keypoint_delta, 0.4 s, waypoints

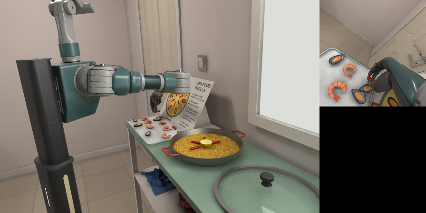R -62 414 1392, -1 100 1, -33 -1 94, 8, tips 15 35 124, 24 59 125, 6 59 125, -10 40 60, -21 40 54. Base. Camera 475, -2 27 96, 100 7 0

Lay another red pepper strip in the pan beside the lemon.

R542480419494500506506501492t501510497i499495499m500495498r500501497l500501498 B500500500
